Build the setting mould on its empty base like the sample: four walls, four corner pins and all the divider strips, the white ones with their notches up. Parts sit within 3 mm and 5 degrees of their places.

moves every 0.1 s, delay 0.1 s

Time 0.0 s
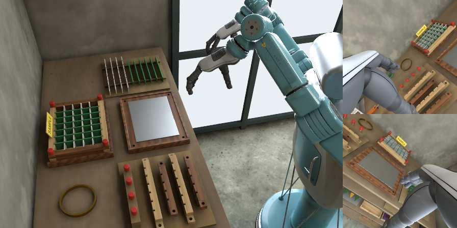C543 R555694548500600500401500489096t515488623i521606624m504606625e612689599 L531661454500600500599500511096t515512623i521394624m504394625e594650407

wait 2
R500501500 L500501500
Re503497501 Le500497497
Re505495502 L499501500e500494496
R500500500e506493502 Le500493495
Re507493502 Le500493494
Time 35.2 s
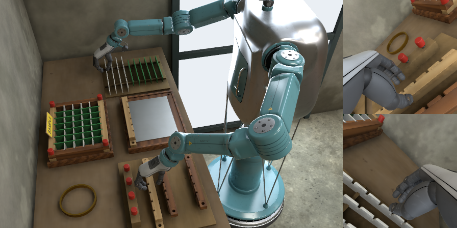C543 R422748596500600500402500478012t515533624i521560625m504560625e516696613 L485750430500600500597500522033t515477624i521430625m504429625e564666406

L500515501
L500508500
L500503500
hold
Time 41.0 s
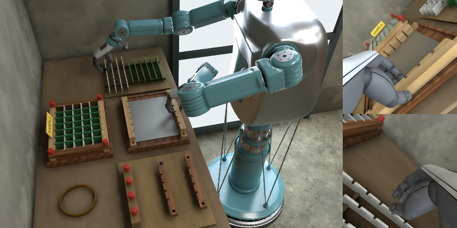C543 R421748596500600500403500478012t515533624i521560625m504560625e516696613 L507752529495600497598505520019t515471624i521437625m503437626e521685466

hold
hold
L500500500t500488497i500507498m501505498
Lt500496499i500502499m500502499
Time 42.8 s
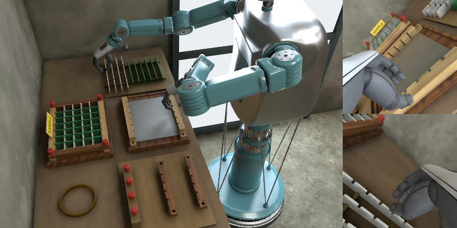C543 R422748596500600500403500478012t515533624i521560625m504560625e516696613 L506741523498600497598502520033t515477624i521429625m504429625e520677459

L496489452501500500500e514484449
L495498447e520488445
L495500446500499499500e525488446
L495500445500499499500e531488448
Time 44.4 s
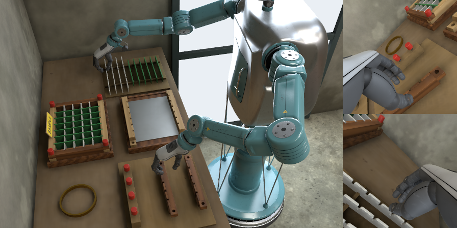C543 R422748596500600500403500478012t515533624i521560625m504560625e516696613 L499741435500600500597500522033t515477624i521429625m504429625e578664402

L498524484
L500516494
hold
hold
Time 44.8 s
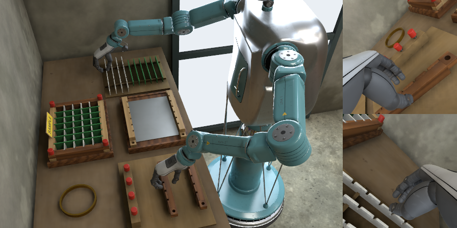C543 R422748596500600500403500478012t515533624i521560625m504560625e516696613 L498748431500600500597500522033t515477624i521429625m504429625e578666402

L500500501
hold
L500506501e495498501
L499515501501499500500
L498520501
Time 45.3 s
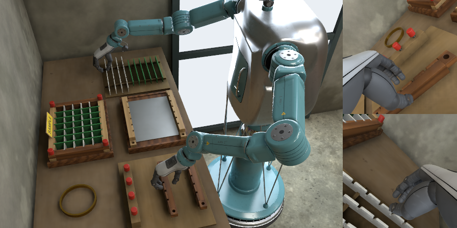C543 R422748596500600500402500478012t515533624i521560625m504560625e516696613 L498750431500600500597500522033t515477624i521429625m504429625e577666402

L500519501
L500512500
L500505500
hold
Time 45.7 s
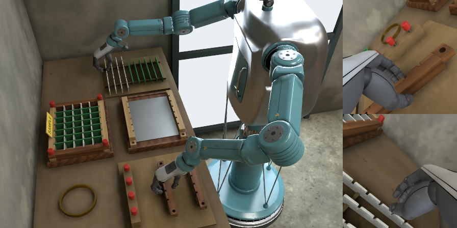C543 R422748596500600500403500478012t515533624i521560625m504560625e516696613 L498757431500600500597500523033t515477624i521429625m504429625e573668403

hold
Lt500495500i500504500m500504500
hold
Li500504500m500504500
Lt500496500i500504500m500504500
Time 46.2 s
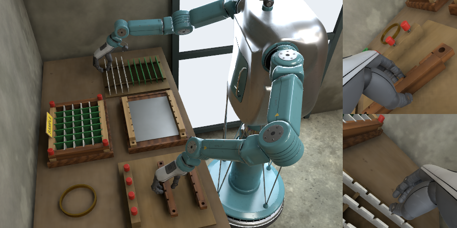C543 R422748596500600500403500478012t515533624i521560625m504560625e516696613 L498756432500600500597500523026t515473624i521433625m504432625e573668403

Lt500496500i500504500m500504500
Lt500496500i500504500m500504500
Lt500499500i500501500m501500500
Lt501493498i500504499m501501499
Lt501486496i499508498m500503499
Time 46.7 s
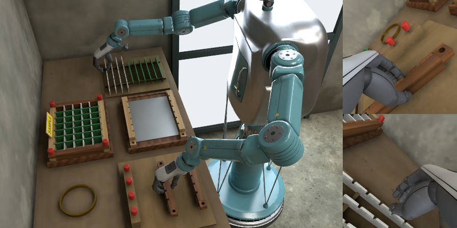C543 R422748596500600500403500478012t515533624i521560625m504560625e516696613 L498756432500600500597500523021t515471625i521435626m504435625e573668403

Lt502483495i499510497m500505498
L500494500
L500484500t502484495i500512496m500507498
L500471501
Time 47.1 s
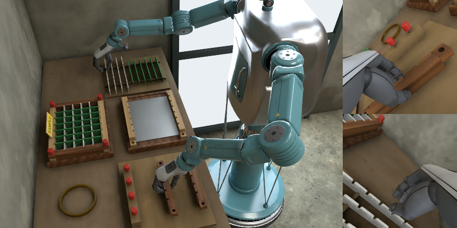C543 R421748596500600500403500478012t515533624i521560625m504560625e516696613 L498754432500600501597500523019t515470624i521436625m504435625e574667403

L500459502m500506498
L499457510500503500500
L497465521500508501500
L496477526500513501500
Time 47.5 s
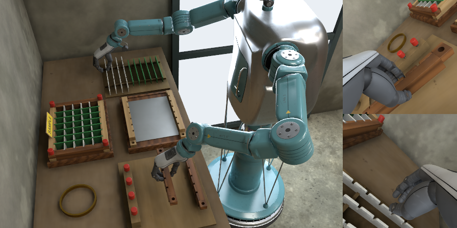C543 R422748596500600500403500478012t515533624i521560625m504560625e516696613 L497737436499600500598501518019t515470624i521436625m504436625e579663402

L496488524500517502500
L497495520501519502500
L498499519501519502500
L498499519501519502500e494495501
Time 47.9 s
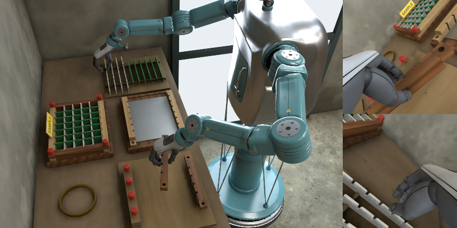C543 R422748596500600500403500478012t515533624i521560625m504560625e516696613 L496734444497600501600503495019t515470624i521436625m504436625e578663402

L498500519501519502500
L497499518501519502500
L497500518502519502500
L497500518502519502500
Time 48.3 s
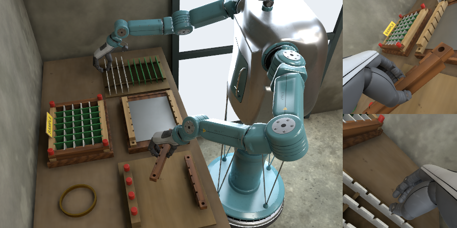C543 R422748596500600500403500478012t515533624i521560625m504560625e516696613 L495734452495600504595506468019t515470624i522436625m504436625e575661402

L497500518502519502500
L498500518501519501500e487500504
L498500519501519501500e485501505
L497500519502520501500e485501505
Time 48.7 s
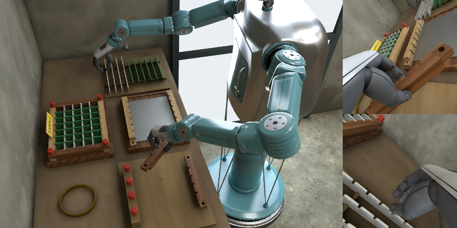C543 R422748596500600500403500478012t515533624i521560625m504560625e516696613 L494734460494600507582509444019t515470624i522436625m504436625e571660404

L497499519503520502500
L498500518502519501500
L498500518502519501500
L497500519502520501500
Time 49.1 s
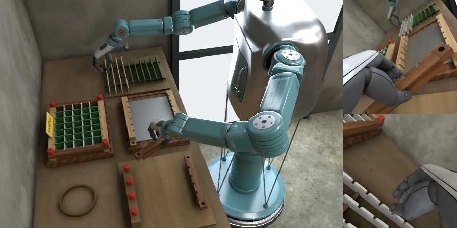C543 R422748596500600500402500478012t515533624i521560625m504560625e516696613 L493734468496599512563512423019t515470624i522436625m504436625e564662406

L497501519502520501500
L497502519502519500500
L497504519503519500500
L497508522502517500500
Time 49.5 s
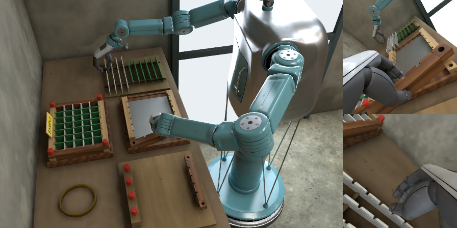C543 R422748596500600500402500478012t515533624i521560625m504560625e516696613 L491735477500599517536516408019t515470624i522436625m504436625e554668411

L496514526501513500500e476511517
L496519524501509500500e480512516
L498523515e487512512
L499518506
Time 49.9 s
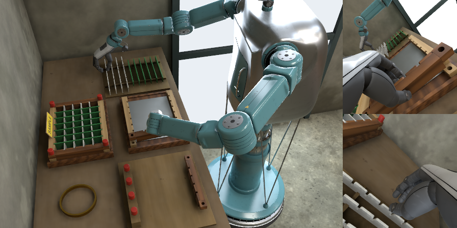C543 R421748596500600500403500478012t515533624i521560625m504560625e516696613 L490742486502598518522517404019t515470624i522436625m504436625e547672417

L500509501
hold
hold
L500502499500500501500
L500504499
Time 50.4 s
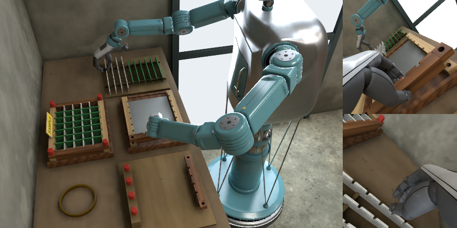C543 R422748596500600500403500478012t515533624i521560625m504560625e516696613 L490745487502598518523517404019t515470624i522436625m504436625e545674418

L501506499500500501500
L500506500
L498505500
L497503500
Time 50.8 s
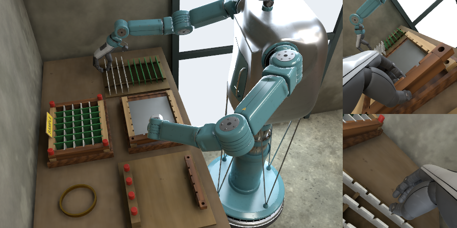C543 R422748596500600500403500478012t515533624i521560625m504560625e516696613 L490748487501598518522518404019t515470624i522436625m504436625e546676419

L499504499500500502500
L500505500499500505500
L500505503499500505500
L500505506
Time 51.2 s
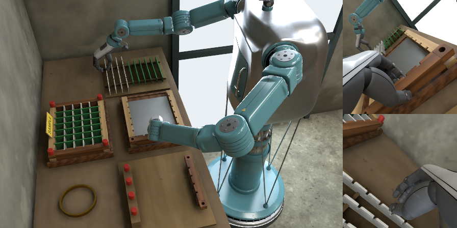C543 R422748596500600500403500478012t515533624i521560625m504560625e516696613 L489750487497598518521518404019t516470624i522436625m504436625e546677418

L500506505t500484495i499511497
L501506502
L501504498
L501502496499500500500
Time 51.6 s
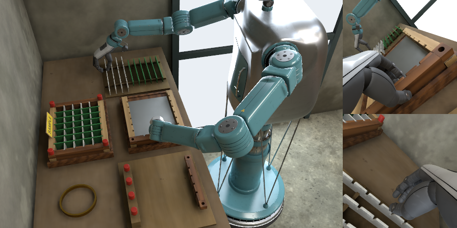C543 R421748596500600500403500478012t515533624i521560625m504560625e516696613 L489752488496598517521518404019t516470624i521436625m504436625e546678419

L501501499494500499500
L500501503489500498500
L499502505488500497500e481480512
L499502504490500498500
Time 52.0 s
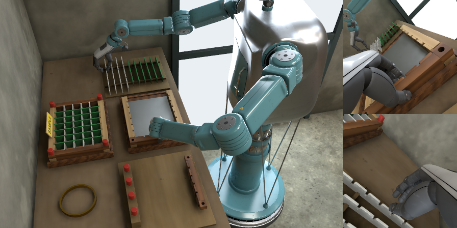C543 R422748596500600500402500478012t515533624i521560625m504560625e516696613 L490753488497599510521510403019t515470624i521436626m504436625e543675420

L499501502494500499500
L500500501
hold
hold
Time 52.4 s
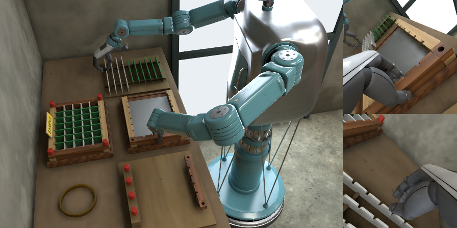C543 R422748596500600500403500478012t515533624i521560625m504560625e516696613 L489753489499600500522501402019t515470624i521436626m504436625e539671423

Lt500492498i500506498m500503499
Lt500499500i500500501m500501500
Lt500501500i500499500m500499500
Lt500501500i500498500m500498500
Lt500502500i500498500m500497500
Lt500502500i500497500m500497500
Lt500505500i500495500m500496500
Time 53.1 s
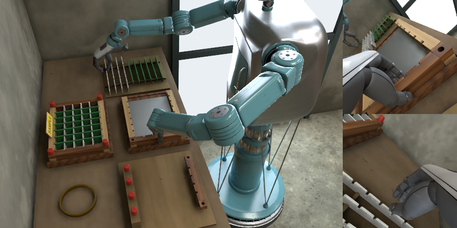C543 R422748596500600500403500478012t515533624i521560625m504560625e516696613 L489753489499600500521501402025t515473624i521433626m504432625e539671423

hold
hold
hold
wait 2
L500494500
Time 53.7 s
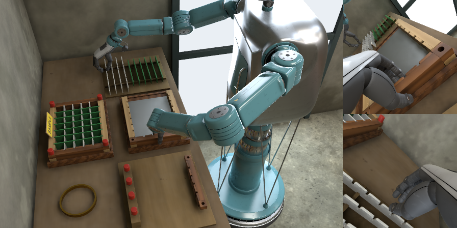C543 R422748596500600500403500478012t515533624i521560625m504560625e516696613 L489753489499600500521501402033t515477624i522429626m504430625e539671423

L500483500
L503472495500501500500
L509465486500503500500
L514470479500508500500e518485483
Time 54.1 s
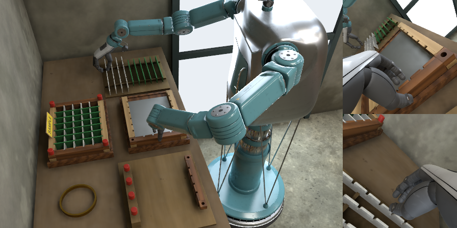C543 R421748596500600500403500478012t515533624i521560625m504560625e516696613 L490747488499600500521501402033t515477624i522429626m504430625e540667421

L515482478500514500500
L513492480500518499500
L512498481500519499500
L511500482500519499500
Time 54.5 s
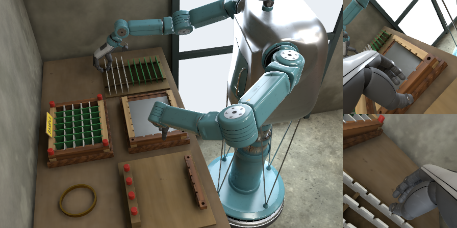C543 R422748596500600500403500478012t515533624i521560625m504560625e516696613 L496738479499600501500501400033t515477624i522429626m504430625e547665415

L512500482499520500500
L511500483499520500500
L511500483500519499500e500499500
L511500483500519499500e500498500
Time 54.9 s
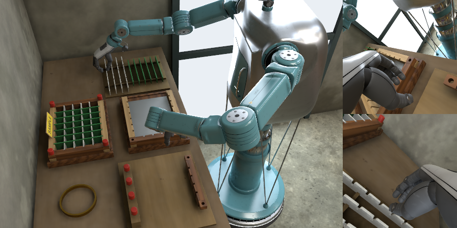C543 R422748596500600500403500478012t515533624i521560625m504560625e516696613 L501738471499600501471500404033t515477624i522429626m504430625e548666415

L511500482499519500500e500498500
L512501482499519500500e500499500
L512500482500519500500e500499500
L511500482500519499500
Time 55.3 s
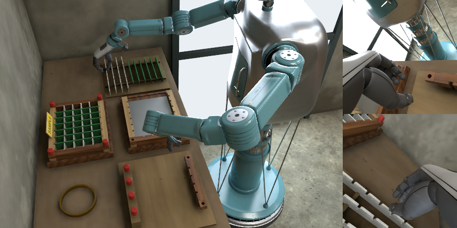C543 R422748596500600500402500478012t515533624i521560625m504560625e516696613 L506738464499600501446500416033t515477624i522429626m504430625e549665415

L511500483499519499500
L511501483499519500500
L512500483499519500500
L512500483500519500500
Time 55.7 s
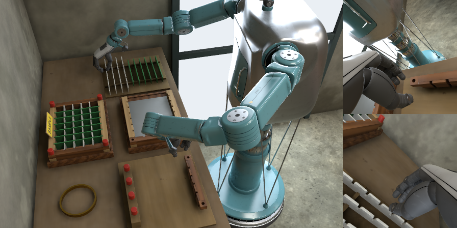C543 R422748596500600500402500478012t515533624i521560625m504560625e516696613 L510738457500600500427500432033t515477624i522429626m504430625e549665415

L511501483500519500500
L511502482499519500500
L512502482499519500500e502496498
L513505480500518500500
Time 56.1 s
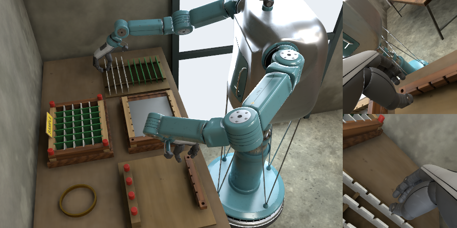C543 R422748596500600500403500478012t515533624i521560625m504560625e516696613 L515738450500600500411500455033t515477624i522429626m504430625e550665414

L516511476500516500500
L515518477499511499500
L511524484499505499500
L505522492500502500500
